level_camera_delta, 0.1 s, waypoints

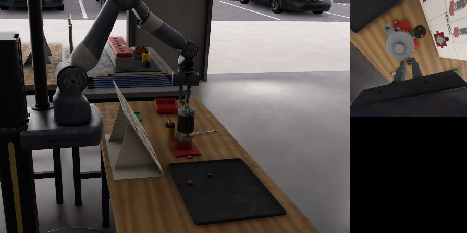R 63 572 1655, -1 100 0, -100 -1 -3, 17. Base. Camera 783, 2 36 93, 100 -4 0

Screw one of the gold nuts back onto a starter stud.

R500500500500447500500 B500499500
